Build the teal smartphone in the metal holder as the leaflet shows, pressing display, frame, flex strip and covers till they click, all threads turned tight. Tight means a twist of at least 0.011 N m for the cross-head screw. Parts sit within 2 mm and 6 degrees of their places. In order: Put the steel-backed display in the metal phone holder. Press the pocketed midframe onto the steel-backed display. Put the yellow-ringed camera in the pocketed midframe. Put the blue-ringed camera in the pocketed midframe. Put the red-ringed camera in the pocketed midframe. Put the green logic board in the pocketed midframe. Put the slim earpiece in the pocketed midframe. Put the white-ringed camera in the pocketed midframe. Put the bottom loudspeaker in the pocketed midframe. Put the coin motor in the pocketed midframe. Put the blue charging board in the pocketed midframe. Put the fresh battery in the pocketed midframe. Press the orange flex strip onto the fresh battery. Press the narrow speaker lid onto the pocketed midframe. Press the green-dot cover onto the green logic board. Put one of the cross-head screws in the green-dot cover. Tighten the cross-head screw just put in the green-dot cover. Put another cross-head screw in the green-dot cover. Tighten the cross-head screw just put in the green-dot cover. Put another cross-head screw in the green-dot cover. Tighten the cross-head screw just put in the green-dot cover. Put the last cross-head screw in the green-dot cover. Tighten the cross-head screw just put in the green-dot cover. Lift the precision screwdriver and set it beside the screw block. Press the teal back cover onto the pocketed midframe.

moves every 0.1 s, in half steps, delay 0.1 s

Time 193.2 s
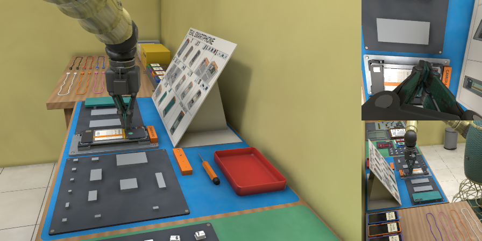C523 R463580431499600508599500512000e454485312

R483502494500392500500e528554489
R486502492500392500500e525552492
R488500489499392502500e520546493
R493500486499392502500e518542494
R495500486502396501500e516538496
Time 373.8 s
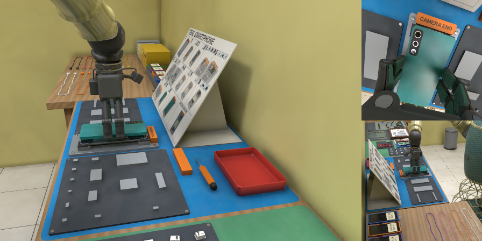C523 R456581421500600500524500403079e445471314

hold
hold
R500502500
R498506499
R498510499
R500510500
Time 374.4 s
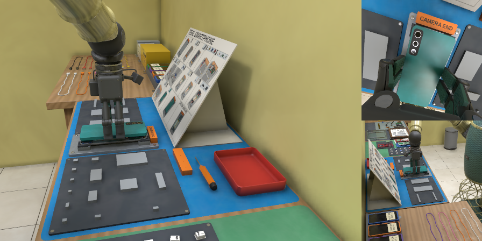C523 R456582421500600500524500403079e445471314

R500508500
R500506500
R500502500501498498500
hold
R500502500500500500500
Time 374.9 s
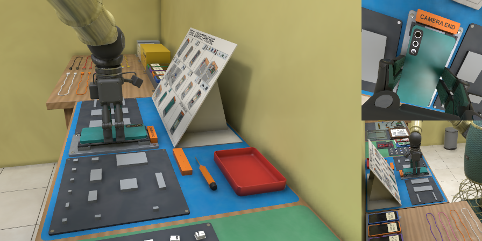C523 R456584421501600500525500403079e445471315

hold
hold
R500508500
R500514500
R500518500
R500524500
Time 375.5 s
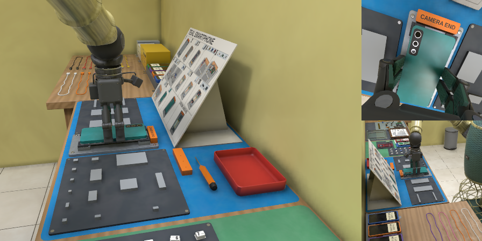C523 R456584421501600500525500403079e445471315

hold
R500522500
R500512500
R500504500
R500500500
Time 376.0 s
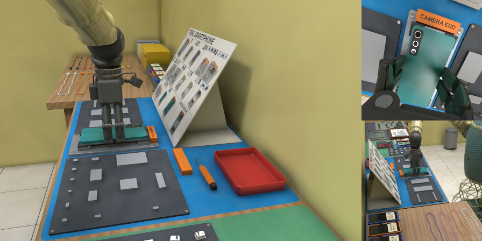C523 R456584421501600500525500403079e445471315

R500498500
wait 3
R500498500500500500510
R500498500500500500505
hold
hold
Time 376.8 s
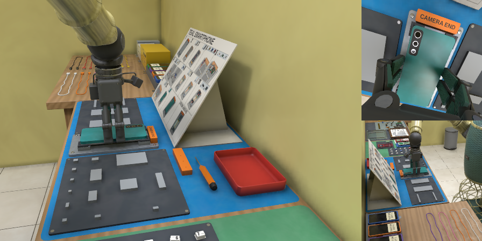C523 R456584421501600500525500403089e445471315

hold
hold
R499484502
R499458502e491490487
R498430499e485482478
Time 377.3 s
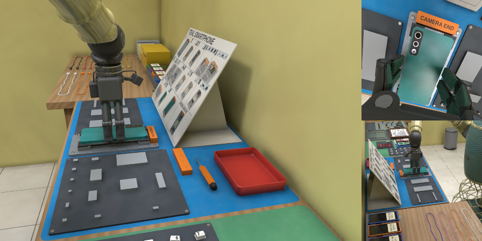C523 R456581421501600500525500403084e444470315

R499410498e477472476
R500408500e476470479
R499424502e481478485
R499452502e487488493
R500480500
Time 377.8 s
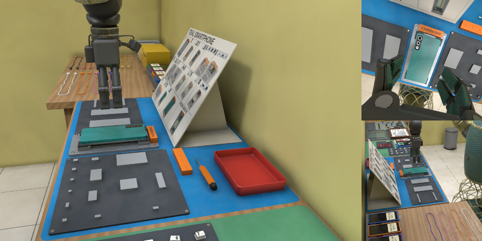C523 R456560421501600500525500403084e439464309

hold
hold
hold
hold
hold
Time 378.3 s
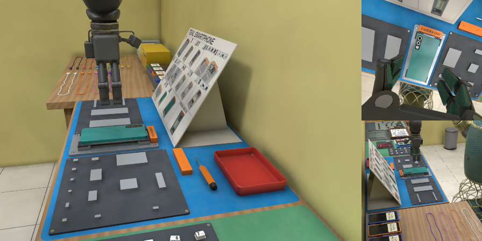C523 R456559421501600500525500403084e438463308

hold
hold
hold
hold
hold
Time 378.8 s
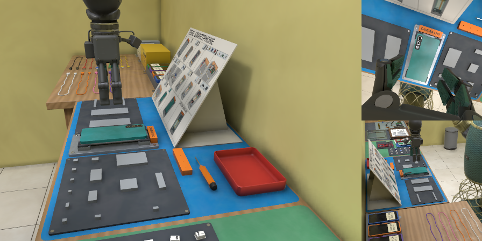C523 R456559421501600500525500403084e438463308

done
